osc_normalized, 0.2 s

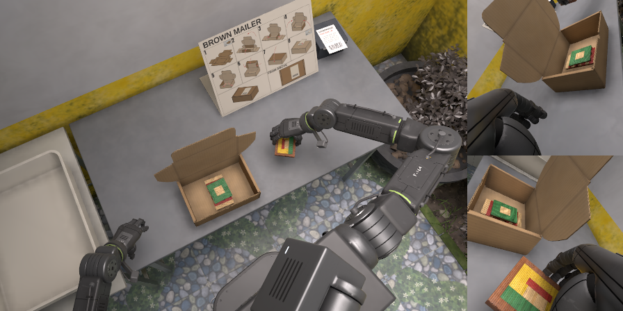R 419 -332 900, -6 5 -100, 70 72 0, 60, tips 13 4 105, 17 77 105, 3 77 105, -11 77 102, -23 74 92. L 443 217 934, 0 0 -100, -53 85 0, 79, tips 13 7 104, 17 -83 106, 3 -86 106, -10 -86 102, -23 -82 89. Base. Camera 145 100 2050, 28 -22 -93, -62 -78 0

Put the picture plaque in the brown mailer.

[-0.028, 0.289, 0.001, -0.005, 0.008, 0.166, -0.13, 0.000, 0.000, 0.000, 0.000, 0.000, 0.000, 0.000, 0.000, 0.000, 0.000, 0.000, 0.000, 0.000, 0.000, 0.000, 0.000, 0.000, 0.000, 0.000, 0.000, 0.000, -0.95, 0.000, 0.000, 0.000, 0.000, 0.000, 0.000, 0.000, 0.000, 0.000, 0.000, 0.000, 0.000, 0.000, 0.000, 0.000, 0.000, 0.000, 0.000]
